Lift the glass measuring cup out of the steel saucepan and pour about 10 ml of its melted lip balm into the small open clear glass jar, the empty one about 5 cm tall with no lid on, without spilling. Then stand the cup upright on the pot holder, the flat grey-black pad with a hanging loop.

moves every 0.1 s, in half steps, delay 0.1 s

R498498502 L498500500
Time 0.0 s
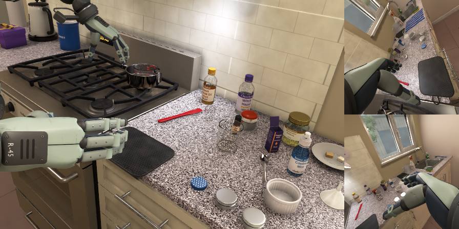C530 R475554332519536592598496481081t513490603i518589604m503590605r489590602e401562241 L459575451500600500400500507081t513510603i518411604m503411605r489410602e405526401

L498500504500498498500
L499502508500494498500e496498500
L503504516498488494500e496500500
R496500500 L506506527499480490500
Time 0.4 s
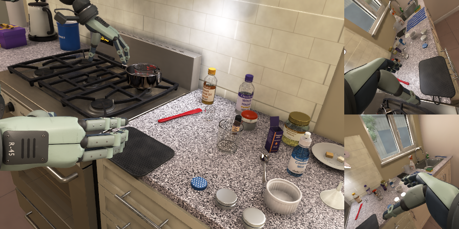C530 R475554332519536592598496481081t513490603i518589604m503590605r489590602e401562241 L459576452501600500400501504081t513510603i518411604m503411605r489410602e404526401

L509512537499472490500
L513514541499468488500
L515514543499466486500
L514514545497466484500e531510494
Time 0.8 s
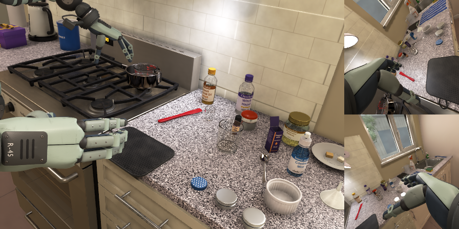C530 R475554332519536592598496481081t513490603i518589604m503590605r489590602e401562241 L462578460510600500402510483081t513510603i518411604m503411605r489410602e406527400

L512514545497466484500e543514493
L513516543499466486500e549520492
L515516543499466486500e541518491
L515514543497466486500e533516495
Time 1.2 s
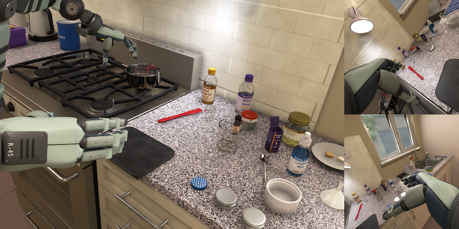C530 R475554332519536592598496481081t513490603i518589604m503590605r489590602e401562241 L465581469519598502410519461081t513510603i518411604m503411605r489410602e414529399

L513514543497464484500
L513516543499464484500
L515516543499466486500
L515516541497466486500
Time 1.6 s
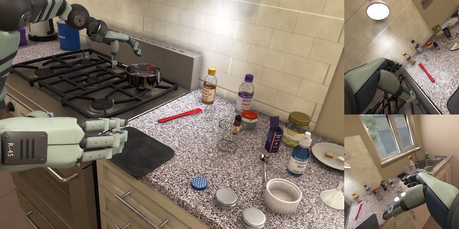C530 R475554332519536592598496481081t513490603i518589604m503590605r489590602e401562241 L469585479530595508429528436081t513510603i518411604m503411605r489410602e421533399

L515516541497466486500
L515514543499466486500e530520496
L515514543499466486500e530522496
L513516541499464484500
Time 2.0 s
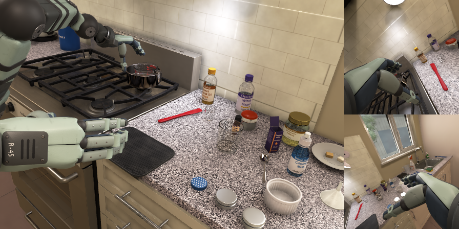C530 R475554332519536592598496481081t513490603i518589604m503590605r489590602e401562241 L473588489537592515451533420081t513510603i518411604m503411605r489410602e427537398

L515516541499464484500
L517514541499466486500
L515516543497466486500
L515516543497466486500
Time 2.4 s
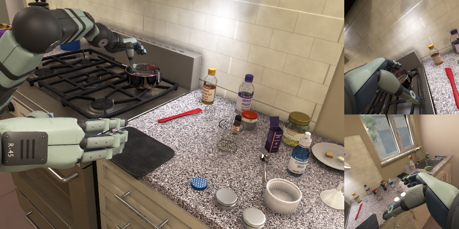C530 R475554332519536592598496481081t513490603i518589604m503590605r489590602e401562241 L477592498541587525478537410081t513510603i518411604m503411605r489410602e435543398

L515516541497466486500
L515516541499464484500
L515516541499464484500
L515516541499466486500
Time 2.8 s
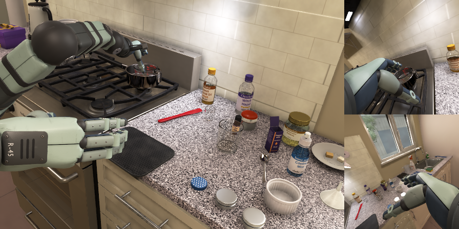C530 R475554332519536592598496481081t513490603i518589604m503590605r489590602e401562241 L481595508543583535506536407081t513510603i518411604m503411605r489410602e442550401

L515516543497466486500
L515514543497464486500
L517516541497464486500
L517516541499466486500
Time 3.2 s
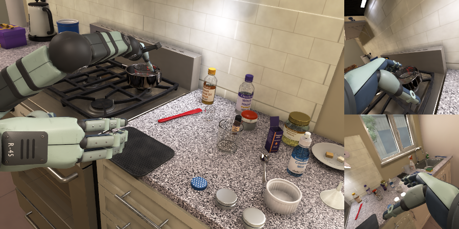C530 R475554332519536592598496481081t513490603i518589604m503590605r489590602e401562241 L484599518541579545535532412081t513510603i518411604m503411605r489410602e447556407

L515514539499468486500
L511512535499472488500
L508508527499478490500
L505504516500486494500
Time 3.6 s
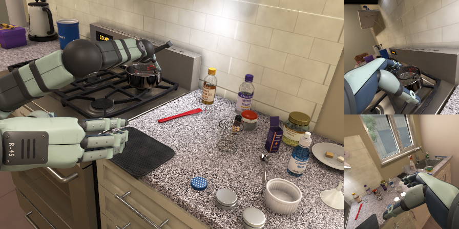C530 R475554332519536592598496481081t513490603i518589604m503590605r489590602e401562241 L488602526537576554557527422081t513510603i518411604m503411605r489410602e451563416

L502502506500494496500
L500500500500498498500
hold
L496498500
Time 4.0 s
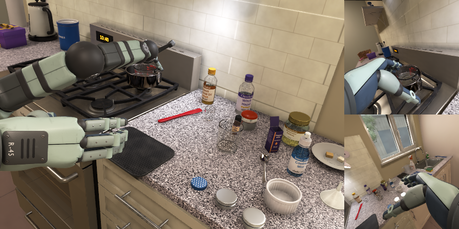C530 R475554332519536592598496481081t513490603i518589604m503590605r489590602e401562241 L488602528536575555561526425081t513510603i518411604m503411605r489410602e451565419

hold
hold
hold
L496496500
hold
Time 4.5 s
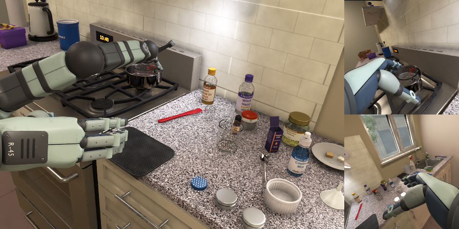C530 R475554332519536592598496481081t513490603i518589604m503590605r489590602e401562241 L488602528536575555561526425081t513510603i518411604m503411605r489410602e451565419

L496496500
hold
hold
L500500502t500498501i500502501m500502500r500502500
L501504508500498500500t500495501i500505501m500506500r500506500
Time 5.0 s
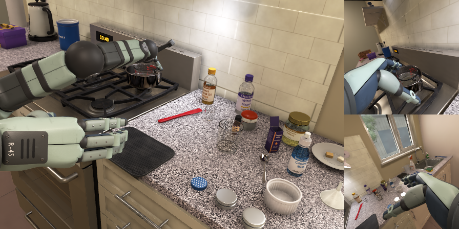C530 R475554332519536592598496481081t513490603i518589604m503590605r489590602e401562241 L488602528536575555561526425081t513510603i518411604m503411605r489410602e451565419

L503508518498496500500t500492501i500509501m500509500r500509500
L504510528498494500500i500510500m500511500r500510500
L507514537498492500500t500495500i500504500m500505500r500505500
L509518541498490500500t500495500i500504500m500505500r500505500
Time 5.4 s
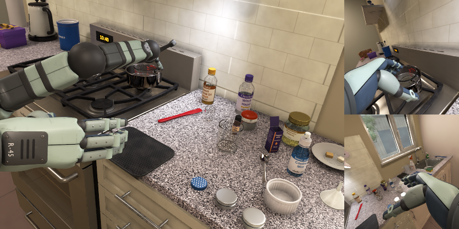C530 R475554332519536592598496481081t513490603i518589604m503590605r489590602e401562241 L489603532535575556563525427071t513503605i518420605m503419605r490419602e451567424

L507516537498490500500t500495500m500503500
L506512531498494500500t500493501i500506500r500503500
L502506520500496500500t500499500i500501500m500501500r500501500
L499502510t500495500i500502500m500502500
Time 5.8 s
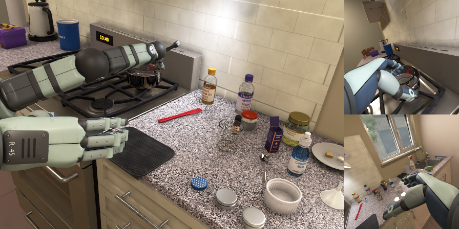C530 R475554332519536591598496481081t513490603i518589604m503590605r489590602e401562241 L491607539531576557567524430062t513498604i518423605m503424605r490423602e451574435

L500500502500498500500t500501500i500499500m500501500
L498498500t500501500m499500500
Li500499500m500499500
hold
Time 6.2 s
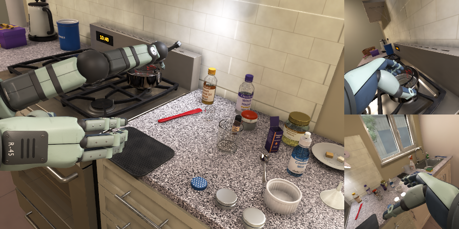C530 R475554332519536591598496481081t513490603i518589604m503590605r489590602e401562241 L491608542530577557569524432059t513496605i518425605m503425605r490424602e450576438

hold
hold
L498498496
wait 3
L498500500
L498506502
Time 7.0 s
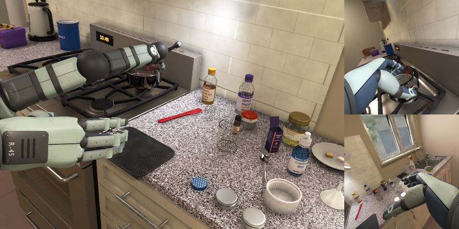C530 R475554332519536591598496481081t513490603i518589604m503590605r489590602e401562241 L491608542530577557569524432060t513497605i518425605m503424605r490424602e450576438

L498514506500498500500
L497522508
L497528510500498500500
L497528508500498500500
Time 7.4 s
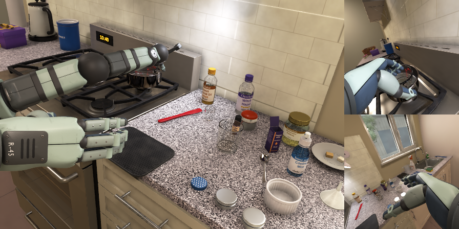C530 R475554332519536591598496481081t513490603i518589604m503590605r489590602e401562241 L491611543529577557569524432060t513497605i518425605m503424605r490424602e450579439

L498526504500498500500
L496522502
L496520500
L498518498
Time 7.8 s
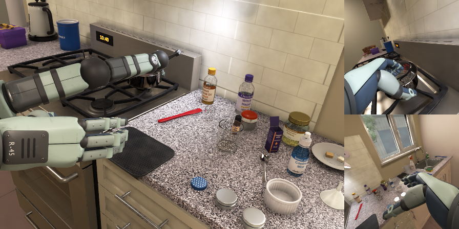C530 R475554332519536591598496481081t513490603i518589604m503590605r489590602e401562241 L491617545528577558570525433060t513497605i518425605m503424605r490424602e450583442

L498514498
L498510498
hold
hold
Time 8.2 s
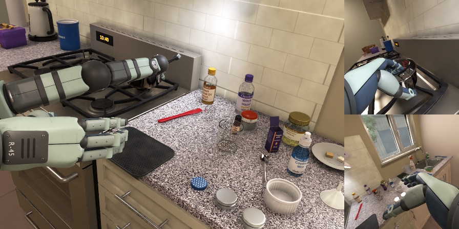C530 R475554332519536591598496481081t513490603i518589604m503590605r489590602e401562241 L492621545528577558570525433060t513497605i518425605m503424605r490424602e451585442

L496498498
hold
Li500501500m500502500r500502500
Lt500497500i500504500m500505500r500505500
hold
Lt500497500i500504500m500505500r500505500
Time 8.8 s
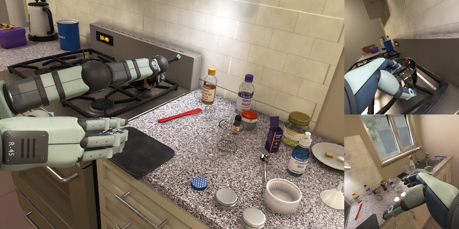C530 R475554332519536591598496481081t513490603i518589604m503590605r489590602e401562241 L491621545528577558570525433057t513496605i518427605m503427605r490426602e451585442

Lt500497500i500504500m500505500r500505500
Lt500497500i500504500m500505500r500505500
Lt500497500i500505500m500505500r500505500
Lt500497500i500505500m500505500r500505500
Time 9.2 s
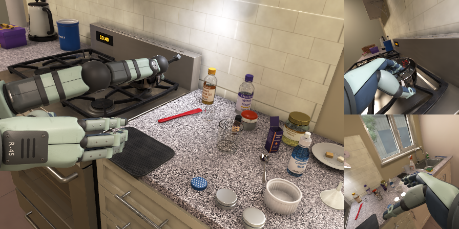C530 R475554332519536591598496481081t513490603i518589604m503590605r489590602e401562241 L491621545528577558570525433048t513493605i518431605m503433605r490432602e451585442

Lt500497500i500505500m500505500r500505500
Lt500496500i500505500m500505500r500505500
Lt500496500i500505500m500505500r500505500
Lt500496500i500506500m500505500r500505500
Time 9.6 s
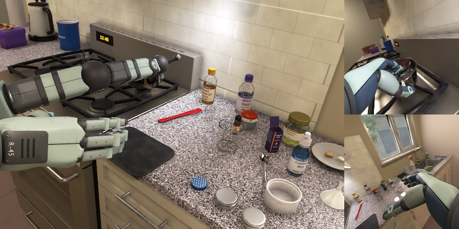C530 R475554332519536591598496481081t513490603i518589604m503590605r489590602e401562241 L491621545528577558570525433040t513490605i518436606m504438605r490437602e451585442

Lt500500499i500501500m500505500r499500500
Lt500498500i500502500m500501500r499500500
Lt501485498i500508498m500503499r500502500
Lt502472493i500515496m500506497r500504499
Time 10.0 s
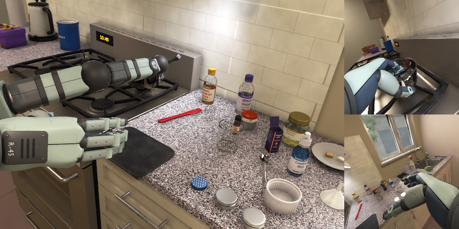C530 R475554332519536592598496481081t513490603i518589604m503590605r489590602e401562241 L491621545528577558570525433037t513490604i518439606m504442606r489439602e451585442

Lt503464489i499519494m500509496r501505499
Lr500505499
Lt502465488i499521493m500511496
hold
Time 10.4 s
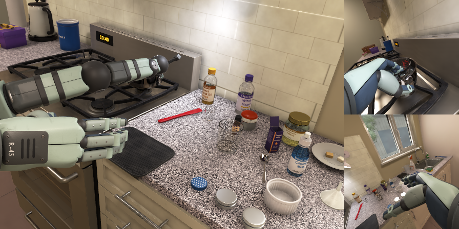C530 R475554332519536592598496481081t513490603i518589604m503590605r489590602e401562241 L491621545528577558570525433033t514486604i517440605m503442605r490440602e451585442

Lt501466488
L498498498
L498494498
L498488498
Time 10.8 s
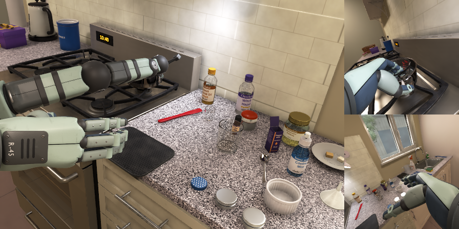C530 R475554332519536591598496481081t513490603i518589604m503590605r489590602e401562241 L491621545528577558570525433033t514486604i516440605m503442605r489441602e451585442

L498478498t500469490i501519494m501510497
L496468498t499475494i502515496m501508498
L496458498t499472492i501517495m501509497
L496450496t499468490i501519494
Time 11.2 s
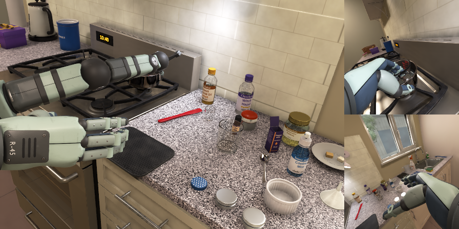C530 R475554333519536591598496481081t513490603i518589604m503590605r489590602e401562241 L492618545528577557570524433033t514486604i516440605m503442605r489441602e450583442

L494442496t500465488i500521494m501510496r501505499
L494438494
L494438494
L494442496t499465488
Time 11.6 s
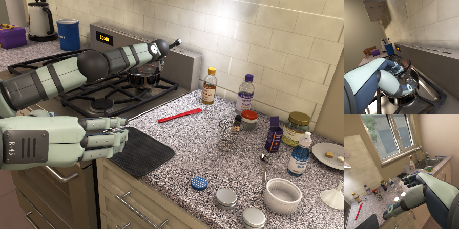C530 R475554333519536591598496481081t513490603i518589604m503590605r489590602e401562241 L491605544528577557570524433033t514486605i517440606m504442605r490441602e449578442

L494450496
L494462496
L496472496
L496482496
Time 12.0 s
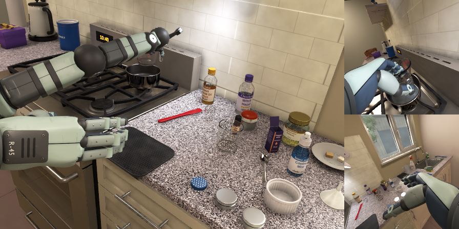C530 R475554333519536591598496481081t513490603i518589604m503590605r489590602e401562241 L491596544528577557570524433033t513487605i517440606m504442605r490441602e447574442

L496490498502500500500
hold
hold
L496496496
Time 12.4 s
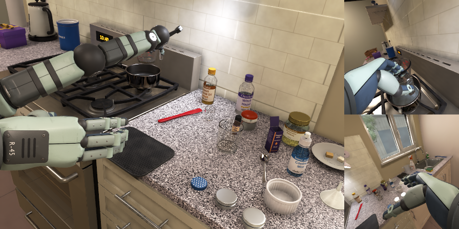C530 R475554333519536591598496481081t513490603i518589604m503590605r489590602e401562241 L491595544529577558570524433033t513487605i517440606m504442605r490441602e447573443

hold
R500504506500500498500 L499496492
R505512516 L503494486500502500500
R511524533498500496500 L508494477500504498500
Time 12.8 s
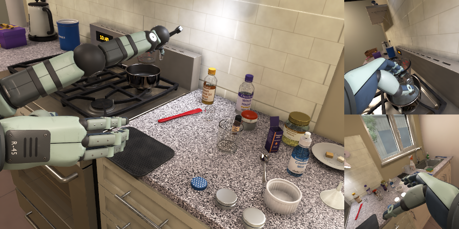C530 R475555334519536591598495482081t513490603i518589604m503590605r489590602e401562242 L491595543529577558570524433033t513487605i517440606m504442605r490441602e447573442

R516536549496500494500 L513494467498508498500
R523546566495500492500 L520492455498510498500
R526554576495500490500 L524492448498510496500
R528558580495500488500 L531492438496514494500e510478447
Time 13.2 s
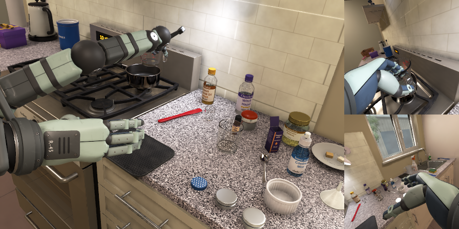C530 R480564346520538590598490482081t513490603i518589604m503590605r489590602e408559247 L496594536534577555567521428033t513487605i517440606m504442605r490441602e448569436

R528558582495500488500 L534492430494516494500
R528558580495500490500 L532494424493516493500
R526556580495500490500e573508570 L532500424493518493500
R526556582495500490500e572516576 L530504426491520491500
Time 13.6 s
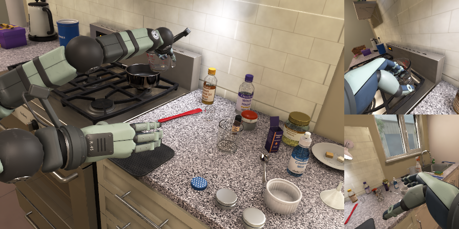C530 R486577365523539589597481483081t513490603i518589604m503590605r489590602e423557260 L504594521544577546558514420033t513487605i517440606m504442605r490441602e449563424

R527558584495500490500e566520579 L526510426489520491500
R528558582495500488500e560526581 L521514431487518491500
R528556580495500488500e554530583 L517518437487518491500
R528556580495500490500e547534586 L515520439485518489500
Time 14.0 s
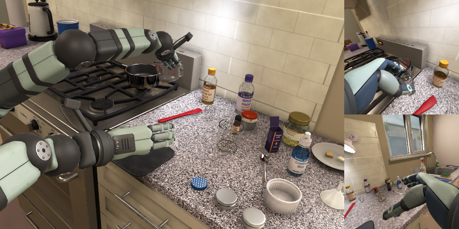C530 R493590384526541587595473484081t513490603i518589604m503590605r489590602e437561277 L511598506556577532547503412033t513486605i517440606m504442605r490441602e447557414

R526558582495500490500 L513522441485520491500
R526556582495500490500 L513522443485518491500
R526556582495500488500 L513522443485518491500
R528556580495500488500 L513524441487518491500
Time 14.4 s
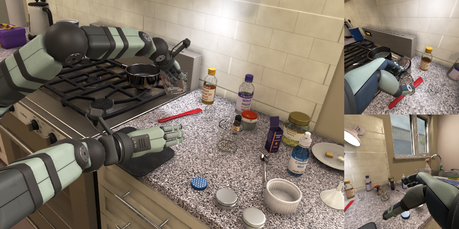C530 R499603402529542586592465486081t513490603i518589604m503590605r489590602e446568297 L515603493565575514534488407033t513486605i517440606m504442605r490441602e444552409

R528556580495500490500 L513522443487518491500
R528556578495500490500 L512518447487516491500
R526556578495500490500 L509516457489514493500e500500496
R523548570497500492500e491568586 L507514464491512493500
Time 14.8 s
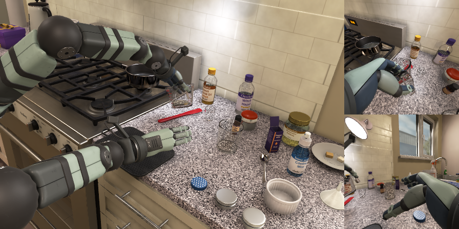C530 R506616421533543584589457488081t513490603i518589604m503590605r489590602e448578318 L519609481571570498520477405033t513486605i517440606m504442605r490441602e441549408

R518540556497500492500e491576563 L504510470492508495500
R511528537496500494500e493570540 L502504478496506496500
R505516518e496554522 L499500486498504498500
R502504504e499532508 L499498492
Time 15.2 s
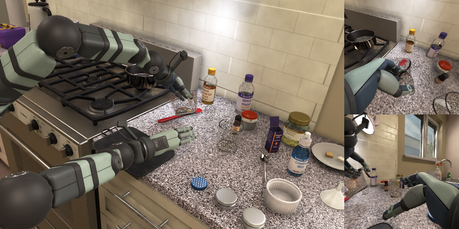C530 R510624432535544583587452489081t513490603i518589604m503590605r489590602e446592332 L521611476573567490514471405033t513486605i517440606m504442605r490441602e441548407

Re498512504
R498498498
hold
hold
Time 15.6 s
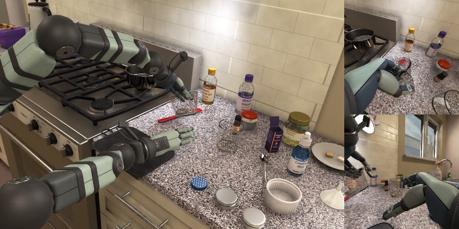C530 R510625433535544583587452489081t513490603i518589604m503590605r489590602e446596332 L521612475573567490513471405033t513486605i517440606m504442605r490441602e441548407

R496498496
hold
L498494498
L500494498500500498500
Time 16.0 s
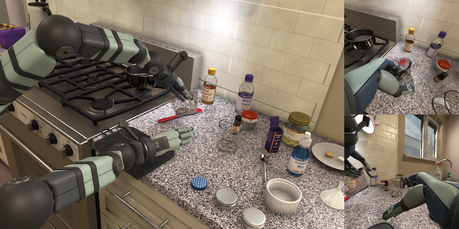C530 R510625433535544583587452489081t513490603i518589604m503590605r489590602e446596332 L521611475573567490513471405033t513486605i517440606m504442605r490441602e441548407

L506494498498502498500
L514492501496502498500
L520492502494502496500
L528490500492502495500
